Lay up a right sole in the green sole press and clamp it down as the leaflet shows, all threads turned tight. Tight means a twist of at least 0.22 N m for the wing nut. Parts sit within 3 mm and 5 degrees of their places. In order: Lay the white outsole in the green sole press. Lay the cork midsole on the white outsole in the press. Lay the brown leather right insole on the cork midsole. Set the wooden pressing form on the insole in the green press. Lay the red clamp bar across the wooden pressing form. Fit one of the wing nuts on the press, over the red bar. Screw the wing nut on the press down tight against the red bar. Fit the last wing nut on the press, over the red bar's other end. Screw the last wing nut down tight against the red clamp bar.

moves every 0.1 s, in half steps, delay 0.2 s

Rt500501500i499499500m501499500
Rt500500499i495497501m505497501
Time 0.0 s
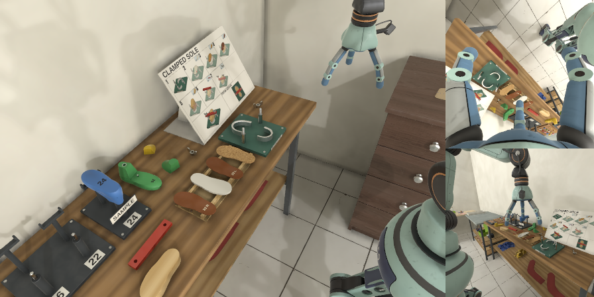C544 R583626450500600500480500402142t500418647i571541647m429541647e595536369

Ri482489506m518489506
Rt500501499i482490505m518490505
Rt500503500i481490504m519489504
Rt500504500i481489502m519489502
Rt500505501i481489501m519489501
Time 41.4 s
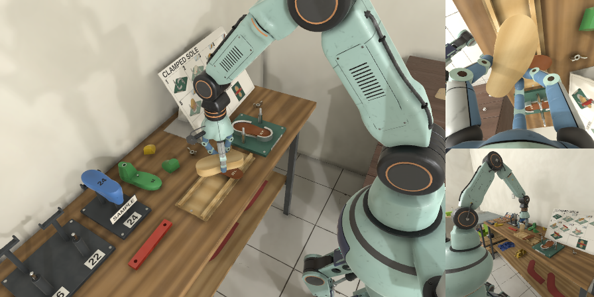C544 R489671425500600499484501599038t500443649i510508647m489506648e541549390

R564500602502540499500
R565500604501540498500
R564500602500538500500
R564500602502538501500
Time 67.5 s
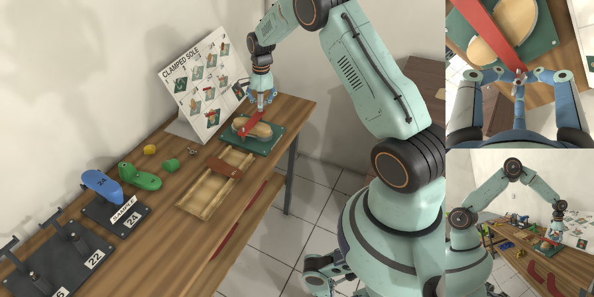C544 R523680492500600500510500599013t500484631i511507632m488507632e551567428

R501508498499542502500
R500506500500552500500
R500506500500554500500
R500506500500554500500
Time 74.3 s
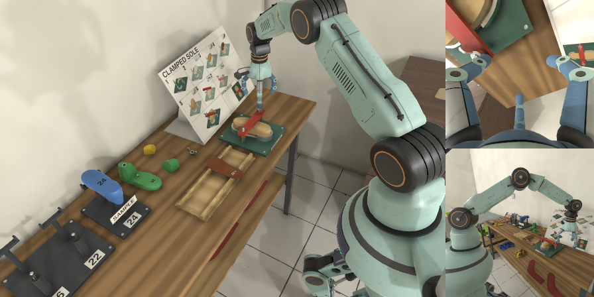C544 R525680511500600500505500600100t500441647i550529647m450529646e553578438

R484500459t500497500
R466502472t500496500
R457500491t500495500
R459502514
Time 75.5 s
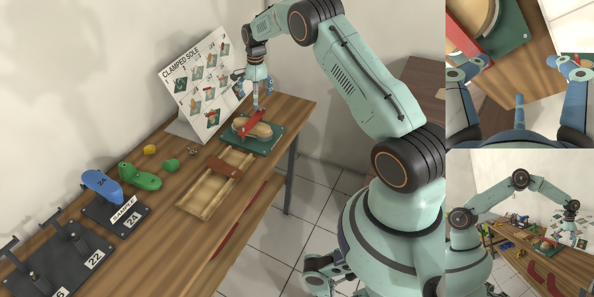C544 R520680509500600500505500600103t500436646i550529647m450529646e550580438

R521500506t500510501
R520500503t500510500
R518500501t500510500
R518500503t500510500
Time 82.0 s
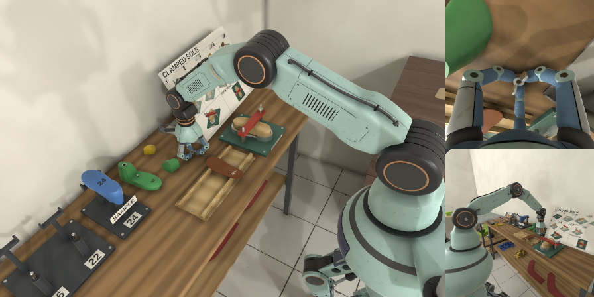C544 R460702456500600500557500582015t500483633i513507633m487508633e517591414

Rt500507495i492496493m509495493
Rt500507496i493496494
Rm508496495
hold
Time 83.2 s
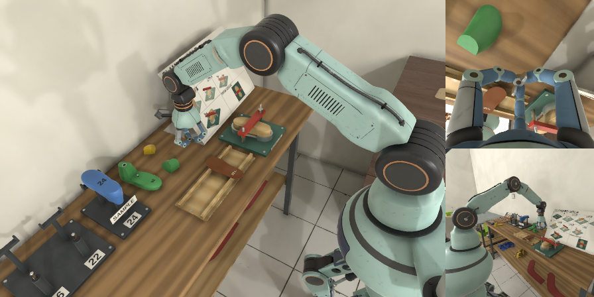C544 R460684456500600501557500582013t500484632i511507631m488507632e521581411

R601468519
R616492525500502500500
R614504522
R606508520
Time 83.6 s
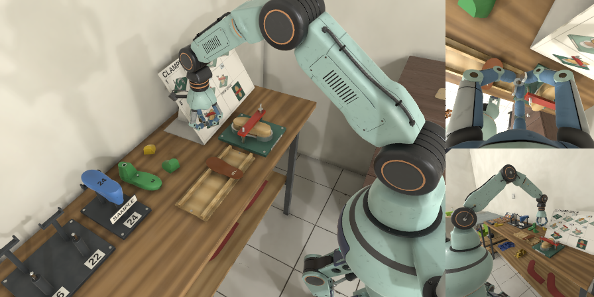C544 R477671459499600500558500582013t500484632i511507631m488507632e531567409

R596508519501502498500
R577508514
R561510510
R535514507
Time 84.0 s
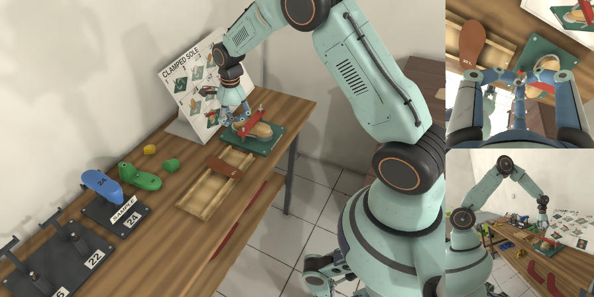C544 R499673464499600500559500581013t500484632i511507631m488507632e542558410

R515516504
R506510502m507495496
hold
R500500500
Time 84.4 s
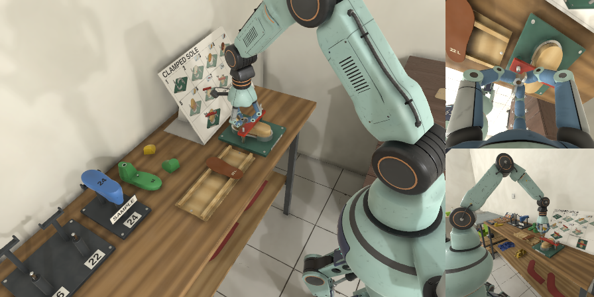C544 R506676465500600500559500581013t500484632i511507631m488507632e545557411

hold
hold
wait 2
R501510498i494495496m507495495
R501518498
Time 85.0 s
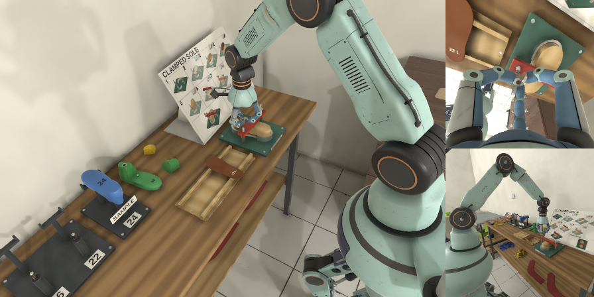C544 R506676465500600500559500581013t500484632i511507631m488507632e545557411

R501520498498500499500
R500518500
R500516500
R500512500500504500500
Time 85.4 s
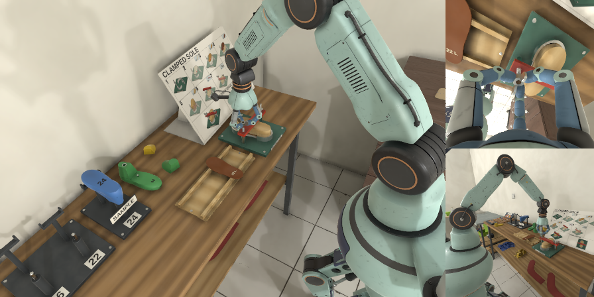C544 R506679465500600500559500581013t500484632i512506632m488507632e544558412

R500510500500524500500
R500508500500542500500
R500506500500550500500
R501506498500554500500
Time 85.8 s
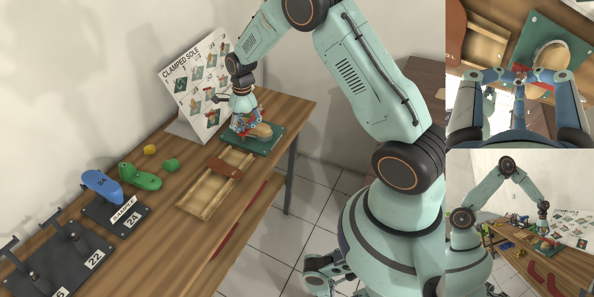C544 R506682465500600500568500573013t500484632i512506632m488507632e543560414

R501506498500554500500
R500506500500548500500
R500504500500530500500
R500504500
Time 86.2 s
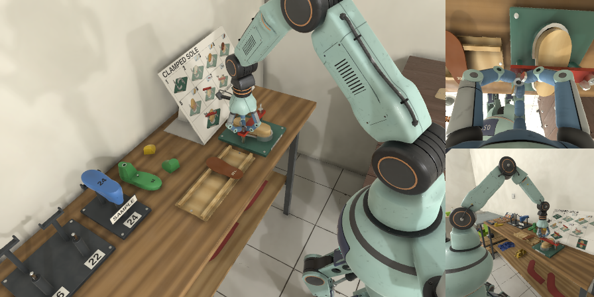C544 R506683465500600499589500546013t500484632i512506632m488507632e543560414

hold
R500502500500508500500
R498502499500544500500m506494495
R498502499500576500500
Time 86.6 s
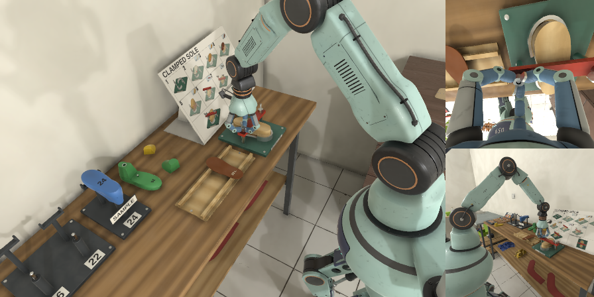C544 R507684465500600499594500534013t500484632i512506632m488507632e542561415

R498502499500560500500
hold
hold
hold
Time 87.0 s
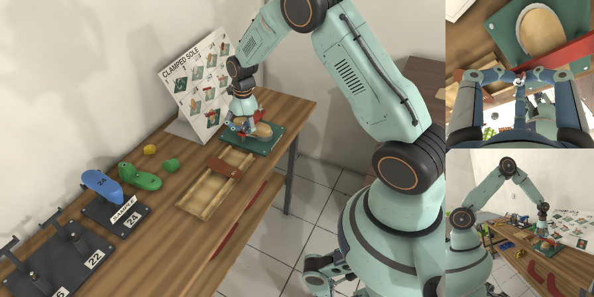C544 R507684464499600499600501496012t500484632i512506632m489508632e542561415

R498490499t500503499i496498498m503496498
R500480500501498498500t500501500i499500500m501500500
R501472504501488498500t500498499i502501499m498501499
R505472512500474500500t500496499i504502499m497502499
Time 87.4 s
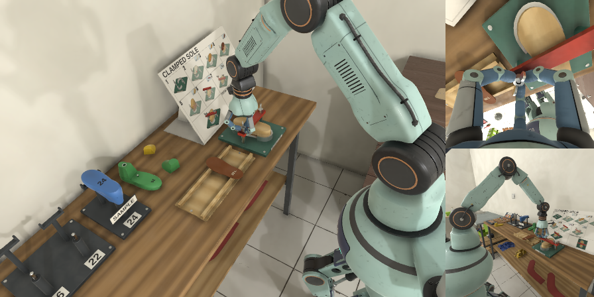C544 R507684464499600499600500494013t500484632i512506632m488508632e543561414

R509484529500450500500t500489500i511506500m489505500
R510496546500426500500t500484505i520512508m480511508
R507502550500416500500t500479512i523514513m476513513
R505502545500416500500t500468514i526516512m474514512
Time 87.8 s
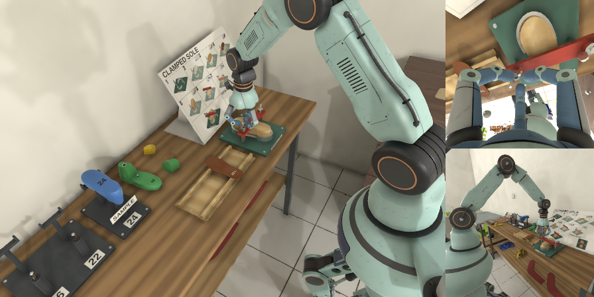C544 R508679468500600500599500515022t500479632i516508632m485510632e544559414

R498500537500416500500t500475509i520512507m479511507
R498500531500420500500
R518500526500450500500
R540500519500482500500
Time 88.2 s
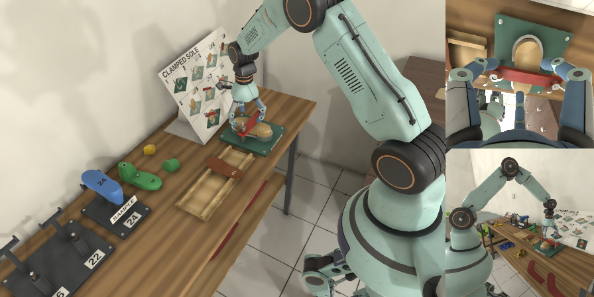C544 R508679477500600500571500570088t500447646i544525646m456526646e545563419

R547500504
R543500487
R529500468
R514500456
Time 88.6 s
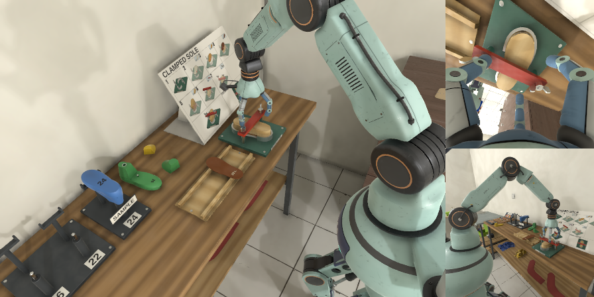C544 R515679481500600500554500584100t500440646i550528646m450529646e547563421

R489500456
R467500468
R457502491
R455502513t500496500
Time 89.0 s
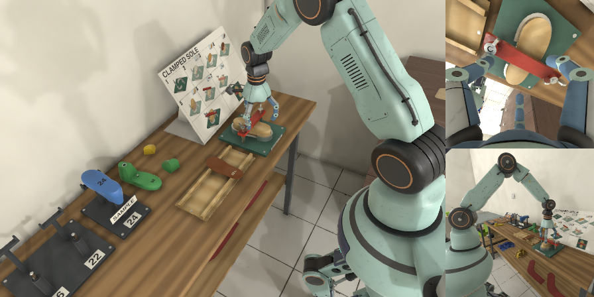C544 R518679474500600500554500584097t500445646i550528646m450529646e549559417

R469500531t500495500
R488500544
R514500541
R533500532t500502501
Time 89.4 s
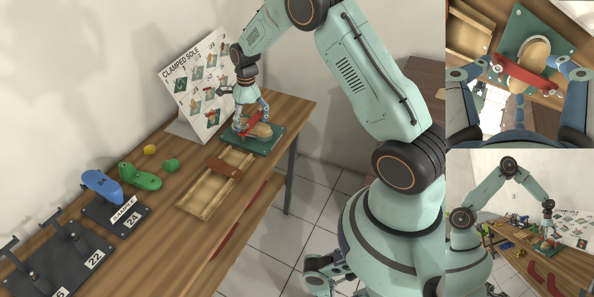C544 R510679475501600499554500584100t500440646i550528646m450529646e545562418

R543500509t500504501
R543500487t500506501
R533502463t500506500
R514500454
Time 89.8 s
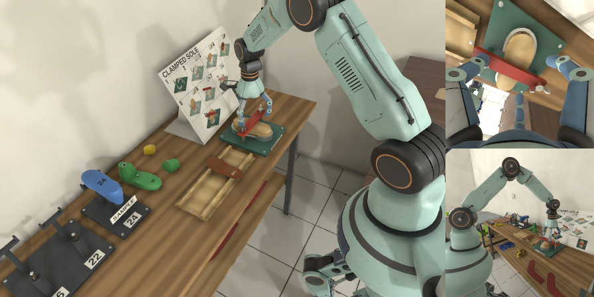C544 R515679481500600500555500584101t500439647i550528646m450529646e548562421

R489502458
R467500468
R455502490t500496500
R455502513t500495500
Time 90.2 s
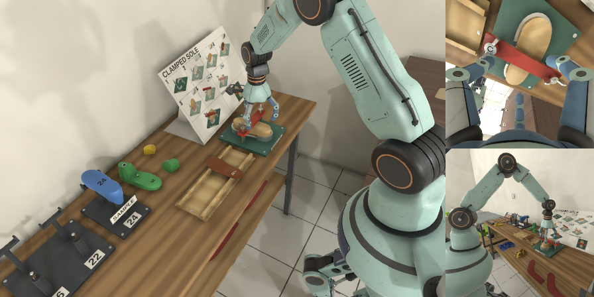C544 R517679473500600500554500584096t500446647i550528646m450529646e548559417

R470502533t500495500
R490500545t500497500
R514500541
R532500529t500502500
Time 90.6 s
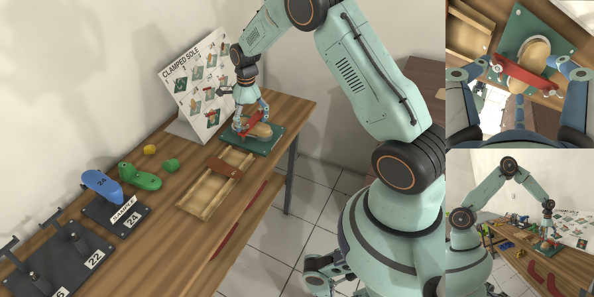C544 R510679475501600499554500584100t500440647i550528646m450529646e545562418

R542500507t500504500
R543500487t500506500
R535502464t500506500
R514500454
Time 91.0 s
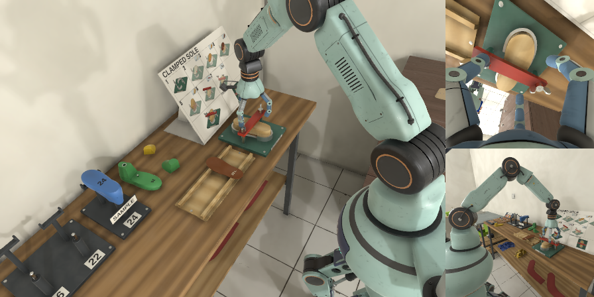C544 R514679481500600500555500584102t500438646i550528646m450529646e547563422

R487500457
R467500470t500497500
R457502491500498500500t500495500
R458502511t500494500
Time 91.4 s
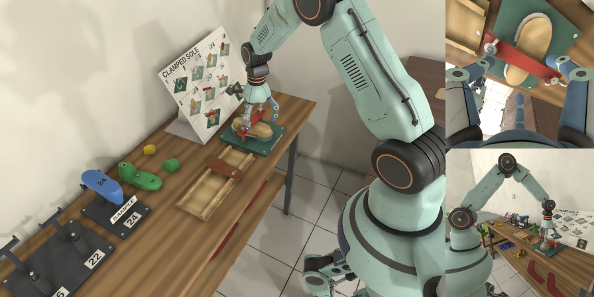C544 R518679474500600500554500584096t500447647i550528646m450529646e548559417

R470502533t500495500
R488500544t500497500
R514500541
R533500530t500502500
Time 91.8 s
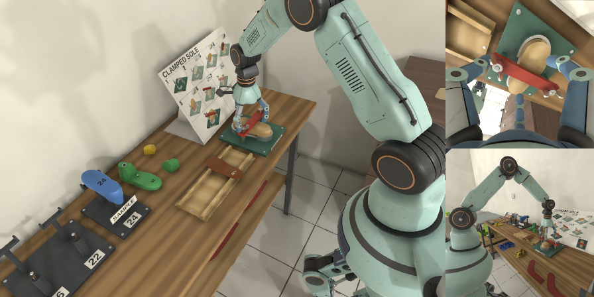C544 R510680475500600500553500585100t500440647i550528646m450529646e545562419

R544500507t500505500
R541500484t500506500
R531502463t500505500
R510500455
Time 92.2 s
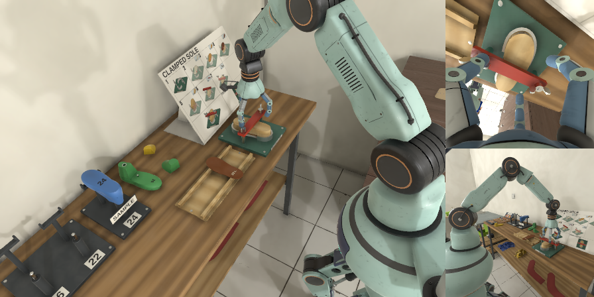C544 R515680481500600500554500584102t500438646i550528646m450529646e547563422

R487500457
R467500470
R457502491t500496500
R457502513t500495500
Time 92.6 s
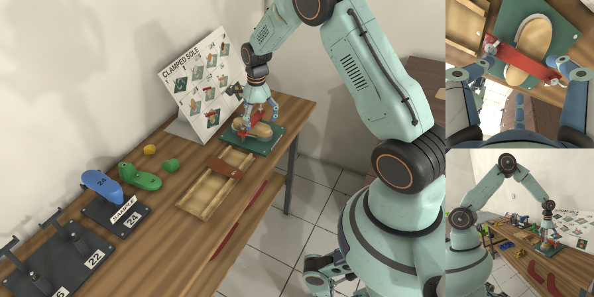C544 R517680474500600500554500584096t500446646i550528646m450529646e548559417

R472502534t500495500
R488500544t500497500
R504500538
R514502526
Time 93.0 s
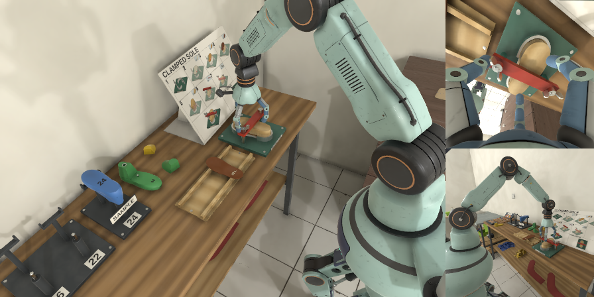C544 R510680475500600500553500585100t500440646i550528646m450529646e545562419

R517500515t500504501
R518500509t500505501
R520500503t500506501
R519500497t500507500
